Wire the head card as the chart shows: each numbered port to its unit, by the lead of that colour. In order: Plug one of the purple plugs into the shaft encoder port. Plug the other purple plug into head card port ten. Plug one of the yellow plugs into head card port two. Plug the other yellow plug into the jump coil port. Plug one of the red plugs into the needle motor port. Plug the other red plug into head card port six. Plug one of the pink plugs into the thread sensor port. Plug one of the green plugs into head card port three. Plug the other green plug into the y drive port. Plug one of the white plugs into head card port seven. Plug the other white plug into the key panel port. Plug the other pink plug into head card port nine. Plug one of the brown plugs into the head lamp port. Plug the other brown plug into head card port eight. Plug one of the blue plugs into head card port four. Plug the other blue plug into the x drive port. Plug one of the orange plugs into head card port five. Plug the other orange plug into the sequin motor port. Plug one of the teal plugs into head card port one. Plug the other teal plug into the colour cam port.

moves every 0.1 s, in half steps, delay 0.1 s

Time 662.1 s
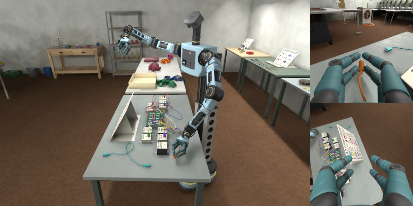C526 R430577674478583448408500539040t519472631i519528631m481528631r481472631e502569732 L531708489448535422417500556003t519510631i519491631m481487632r481513632e596621529

L496472505507524496500r500489495
L492458506513542491500m500512495r500488495e534432453
L491450509518554486500
L491450509517564480500m500513495r500487495
L490452512516566474500
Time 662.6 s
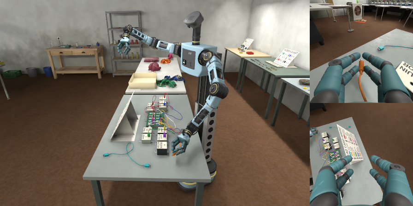C526 R430577674478583448408500539040t519472631i519528631m481528631r481472631e502569732 L529702490436541435429500570003t519509631i519490631m481487632r481512632e601612523

L489456510513566468500m500514494r500486494
L488458511510564463500m500515494
L488460511508564460500r500485494
L489462513506562456500r500485493
L489464513503560453500m500516493
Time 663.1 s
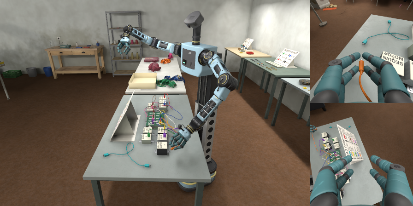C526 R430577674478583448408500539040t519472631i519528631m481528631r481472631e502569732 L526694493426561472467504594003t519509631i519490631m481488632r481512632e609597517

L487466514501556450500r500484493
L483468516498554449500m500517493
L484470517495552446500r500483492
L484472522492550446500m500518492
L483474524489548445500r500482492e447504498
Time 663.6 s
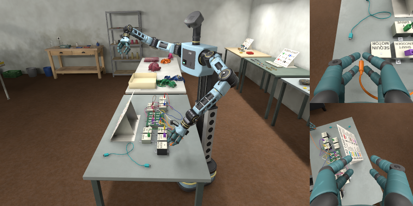C526 R430577674478583448408500539040t519472631i519528631m481528631r481472631e502569732 L524689496445584498508507599003t519509631i519490631m481488632r481512632e608591515

L480476526486546444500m500519492
L479480529484546443500m500519491
L477484534479546443500r500481491
L477490539476544445500m500520491
L476496544471542445500r500480491
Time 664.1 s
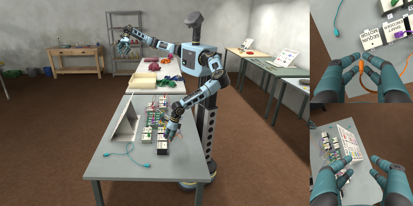C526 R430577674478583448408500539040t519472631i519528631m481528631r481472631e502569732 L521685502482598502543506590003t519509631i519490631m481488632r481512632e595592515

L473504548468540447500m500521490r500480490
L470514554465538446500r500479490
L467524558464534449500
L464532561474528464500m500522490
L467534558485520481500m500522489r500478489
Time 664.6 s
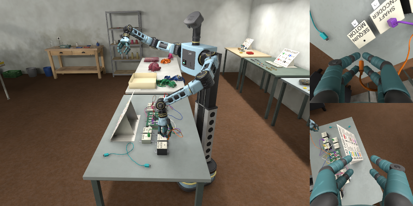C526 R430577674478583448408500539040t519472631i519528631m481528631r481472631e502569732 L516687511517597482568502573003t519509631i519490631m481488632r481512632e573595522

L477526542m500523489
Lr500477489
L499504507
Lm500523488r500477488
Lm500524488r500476488
